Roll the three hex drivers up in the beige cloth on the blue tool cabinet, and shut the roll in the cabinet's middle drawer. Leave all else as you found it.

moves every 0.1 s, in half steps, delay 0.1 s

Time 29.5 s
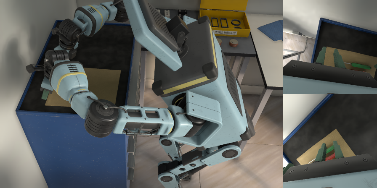C547 R414741516467594505541510591024e482698571 L406740470460592503507500600026e473698406

R474518515516458510500 L494536511502500502500e495512505
R484526509509474506500 L498536502e498508498
R493532503504488503500 L500526500e498508498
R498534500 L500518498
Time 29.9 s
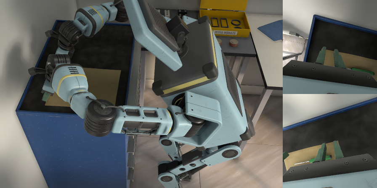C547 R408745519459591503509500600024e483701575 L404748473458591503507500600026e471700408

R500526500 L500508498
R500516500
R500506500
hold
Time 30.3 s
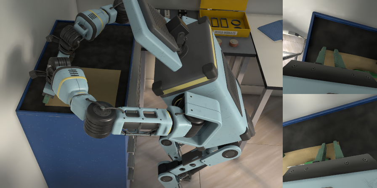C547 R408750520458591503508500600024e482703575 L404750473458591503507500600026e471702407

hold
R502502498 L502500502
R505504495 L503504507
R505506495 L504506509
R502506498 L503508505
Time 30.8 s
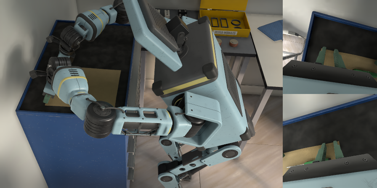C547 R408751519458591503508500600024e482704575 L405750473458591503507500600026e471702408

R502508500 L500506500
R500508500 L500508500
R500510500 L500510500
hold
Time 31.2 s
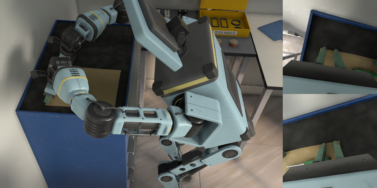C547 R409751519458591503508500600024e482704576 L405751474457590503507500600026e471702408

hold
hold
R498508498500500498493 L500508502498500498490
R499508496500500498490 L499508504498500498490
R499508494 L499508504500500500493
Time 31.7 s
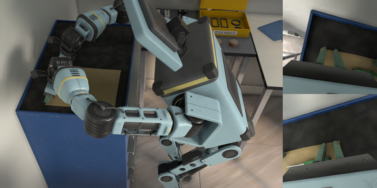C547 R409751519458591503508500600023e482704575 L405751475457590503507500600018e471702408

R499508496500500500493 L499508504500500500492
R499508494 L499508506
R496510497500500498495 L499510504498500498495
R497510495 L499508506
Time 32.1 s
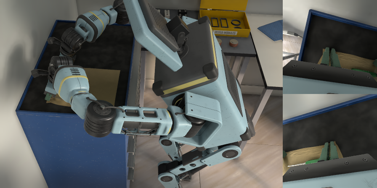C547 R409751517457590503508500600006e482704575 L405751476457590503507500600007e471702409

R498508498
R498508498 L498510502
hold
hold
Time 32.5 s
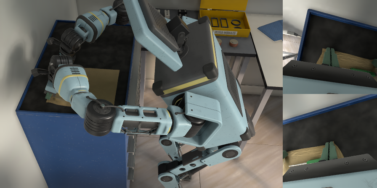C547 R409751516458591503508500600001e482704574 L405751477458590503507500600002e470702410

hold
R500504500 L500506500
R500500500 L502500498
R502490502 L505490497
R505476503 L507478495
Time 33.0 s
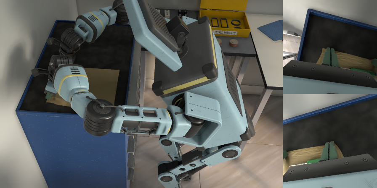C547 R409751516458591503508500600001e482704574 L406751477458591503508500600002e470702410

R514466503 L513466495
R520464502 L520462494
R529466500 L528466494
R535470501 L534472495e512476484
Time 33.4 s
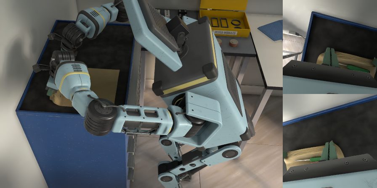C547 R412744516458591503507500600001e483701575 L409744476458591503508500600002e472699408

R541478500 L540478494e512476482
R545486499 L546484495
R547494500 L548494494
R549502500 L548502494
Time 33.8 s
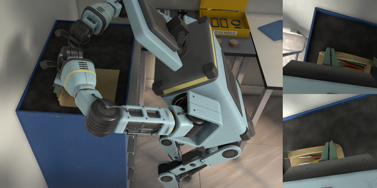C547 R421740516458591503507500600001e485697578 L418739475458591503508500600002e474695404

R547508500 L548508496
R547514500 L546512495
R545518499 L544518495
R541522498 L540520494e507496485
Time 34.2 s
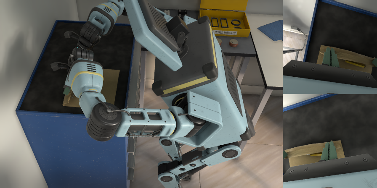C547 R431742515458591503507500600001e487696583 L428741474458591503508500600002e476694399

R535522499 L536522495
R531518500 L529518496
R522514501 L521514496
R512510500e504494503 L513510497
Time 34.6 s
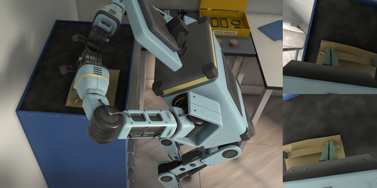C547 R438745514458591503507500600001e488697585 L435745474458591503508500600002e477694397

R505506503
R502502502502500500518 L500502498500500500518
L500502500
hold
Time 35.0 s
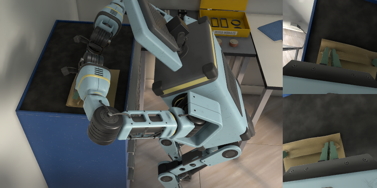C547 R439746515458591503508500600012e489697586 L436746473458591503507500600017e477695396

hold
hold
L500500500
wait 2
R508494500498500498500 L508494500500500498500
R516484499499500496500 L516486499499500496500
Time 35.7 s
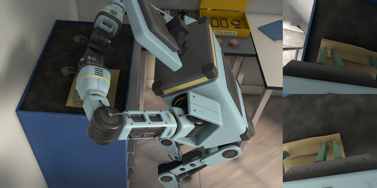C547 R439746515458591504507500600019e488696585 L436746473458591503507500600020e477695396

R535474499499500494500 L533474497499498494500
R554472497498498489506 L552470495498498489506
R576482497498500481500 L575480491499500484500e513482488
R592496499499500477500 L592496489499500477500e512488484
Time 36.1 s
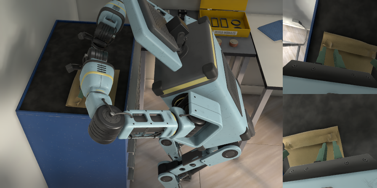C547 R448741514464593502507501600019e490694587 L445741473464593502507500600026e478692395

R602510501499500473500 L599510484497500473500e510494482
R602518503499500473500 L599518484497500473500
R584526501499500477500 L582524487498500479500
R563530501499500485500 L561530490499500485500
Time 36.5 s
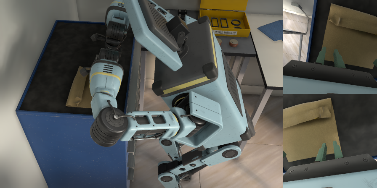C547 R469743514481598501507500600025e492693590 L466743469481598501507500600026e480691392

R539532500500500492500 L540532496500500492500
R523532499 L523532499
R513526499e500502502 L512526500
R506516499e500500500 L506516499
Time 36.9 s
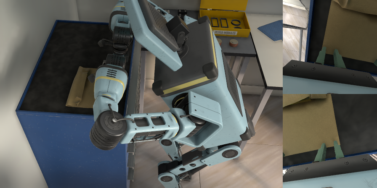C547 R477749514486599501507500600025e491696591 L473749468486599501507500600026e480693390

R502506498
L500502500
R500500500
hold
hold
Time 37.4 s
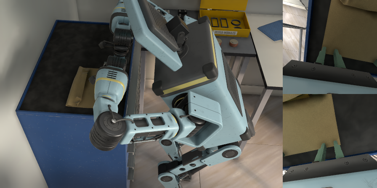C547 R478751514486599501507500600025e491696591 L474751468486599501507500600026e479694390

R494502501 L498502500
R487506501 L498504500
L498506500
R496506499 L498506500
L500506500
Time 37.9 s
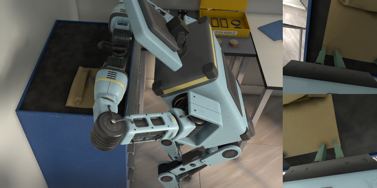C547 R476752514486599501507500600025e491697591 L474752468486599501507500600026e479695390

R500506500 L500508500
hold
hold
L500506500
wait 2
R498506498500500500490 L500506502500500500490
R499506496500500500490 L499506506500500500490
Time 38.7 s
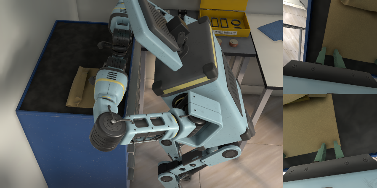C547 R476752514486599501507500600025e491697591 L474752468486599501507500600026e479695390

R499506494500500500490 L499506506498500500490
R499506496500500500492 L499506504498500500492
R499506494 L501506506
R499506496500500500495 L501506504500500500495
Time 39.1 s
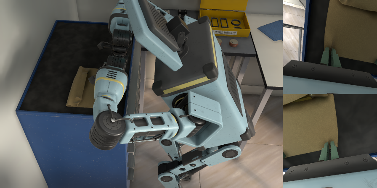C547 R476752513486599501507500600006e491697590 L474752469486599501507500600007e479695391

R499506496 L499506504
R498506498 L499506504
R498506498
hold
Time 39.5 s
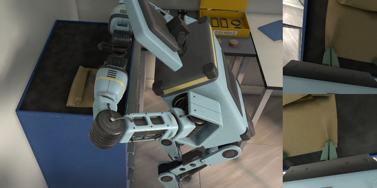C547 R476752512486599500507501600002e490697589 L474752470486599501507500600002e478695392

hold
R498502500 L498500502
R494494499 L494494501
R490480500 L487480501500502498500
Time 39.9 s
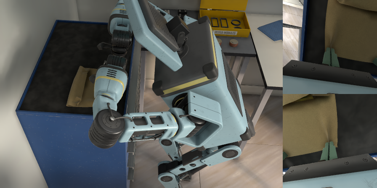C547 R476752512486599501507500600002e490697589 L474751471486599501507500600002e478695393

R484464501 L481464502
R473454501 L473454503
R463452502 L463452502
R448452503 L448452503500500502500
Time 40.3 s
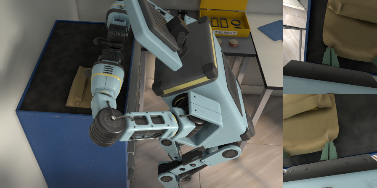C547 R471744512486599501507500600002e491695588 L469744471487599501507500600002e479693393

R438454503502500502500e501482486 L438456503e501484515
R427462505e497484483 L427462505500500502500e498488518
R423470506501500504500 L422468504499500504500e494496519
R417482505 L417480505e491500525
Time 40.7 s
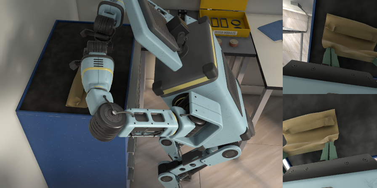C547 R457735513485599501507500600002e490692585 L455734472486599501507500600002e479690396

R415492507501500506500 L417490505501500506500
R417500507501500506500 L417500505501500506500
R421508506501500506500 L419508506501500506500
R427518505500500508500 L425518505500500508500
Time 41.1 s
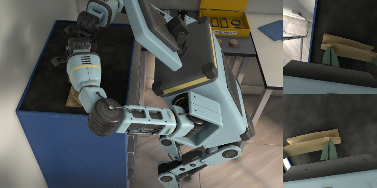C547 R439733515482598502507500600002e488693580 L437733473483598501507500600002e476691401

R432524504500500508500 L432524504500500508500
R440528504500500508500 L438530505500500508500e490514520
R446532503500500508500 L444532505500500508500
R450534504500500508500 L452532504500500508500
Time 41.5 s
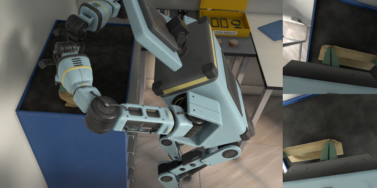C547 R425739516477597502507500600002e484696576 L422738475477597501507500600002e473695407

R456534503501500506500 L457534501501500506500
R465530503501500506500 L463532500501500506500
R471526502 L471528502
R481518502499500504500 L481518502501500504500
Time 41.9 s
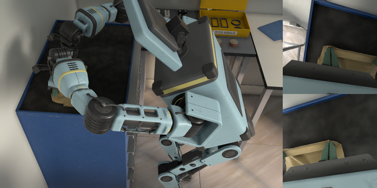C547 R417746516473596503507499600002e482701573 L414745475473596502508500600002e471699409

R490512500 L489510502
R496504499 L494504499500500502500
R498500500500500500518 L498502500500500500518
L500500500500500500500
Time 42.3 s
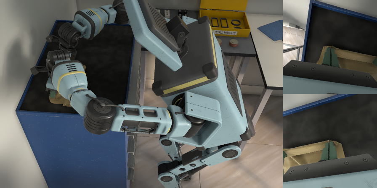C547 R414748516472596502507500600002e481703572 L411747475471596502508500600002e471701410

hold
hold
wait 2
R498492500501500504500 L498492500499500504500
R496480499500502508500 L498480500500500508500
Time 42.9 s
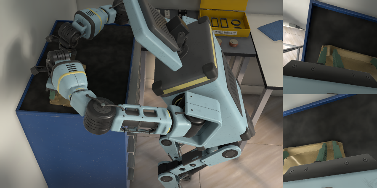C547 R414748516471596502507500600020e481702572 L411747475471596502508500600020e471701410

R496462501499504514500 L498464498501500513500
R496452499499508516540 L504452491503500515530e512470480
R503456495498524512540 L526452473502500511500
R515470489493542503540e504472480 L553462454
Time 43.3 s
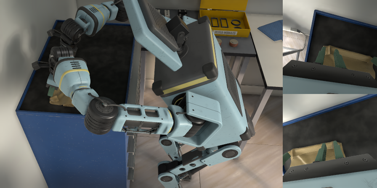C547 R413739516462592504512501599031e483699574 L412739474462593503508500600036e472697408

R524484485487558493540 L575474434499500494500
R528494481484566487500 L592482423499500487500
R530498482483570484500 L600484421499500484500e545492413
R531498480483572484500 L603486419500500482500e553492413
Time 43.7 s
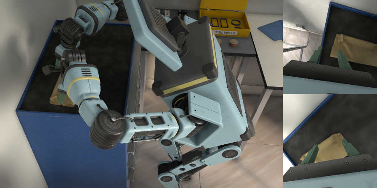C547 R419736513471595510553508584078e483695568 L429733460466594503508500600050e479694391

R533498480482572486500 L603486419500500482500
R533498478482572486500 L604488422497500483500
R531498478483572484500 L608492435498500481500
R529498477483570484500 L611500448498500479500e548508447
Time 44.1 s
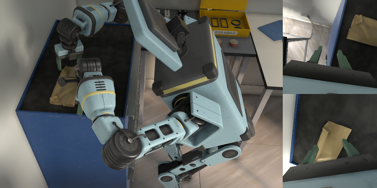C547 R426736508487599509590508543078e482694562 L451730443477597502507500600050e491694374

R527504479484564487500 L610506464499500477500e543502458
R524510481486556489500 L605510477498500479500
R517520487491540492500 L579508486497500483500
R508530493495522495500 L549506492499500487500
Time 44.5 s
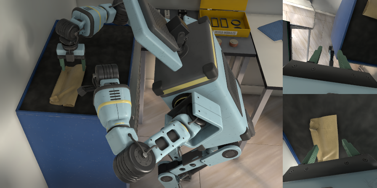C547 R431737504498600502600502499078e481696561 L473732435491600501507500600050e500695364

R502530498 L523504497
R500520500 L508502500
R500508500
hold
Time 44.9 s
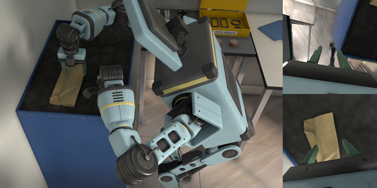C547 R432742503500600500600500493078e480698562 L478732435495600500507500600050e502696362

hold
R500508500
R498514500500502500500
R498524500
R500530500
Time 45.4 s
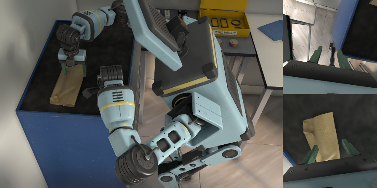C547 R432744503500600500600500493078e480699562 L478732435495600500507500600050e502696362

R500532500
R500530500
R500522502
R500514502
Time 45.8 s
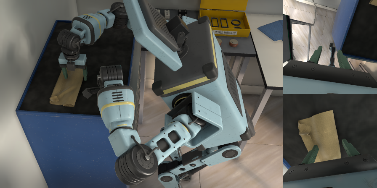C547 R432750503500600500600500493078e479703563 L478732435495600500507500600050e502696362

hold
hold
R500500498498500500480
hold
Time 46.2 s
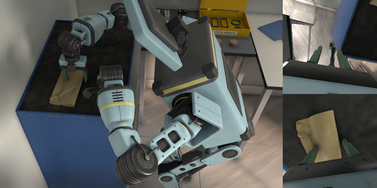C547 R432752504500600500600500493078e479703564 L478732435495600500507500600050e502696362

R500500500
hold
hold
hold
hold
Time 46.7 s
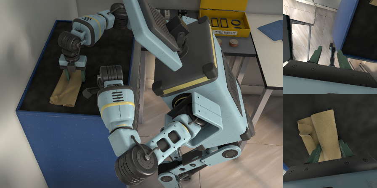C547 R432752503500600500600500493058e479704564 L478732435495600500507500600050e502696362

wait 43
R500500500500500500490
hold
R500500500500500500495
hold
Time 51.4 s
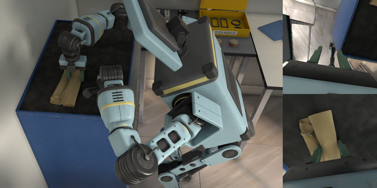C547 R432752503500600500600500493047e479704564 L478732435495600500507500600050e502696362

R500502500500500500490
R500502500500500500490
hold
hold
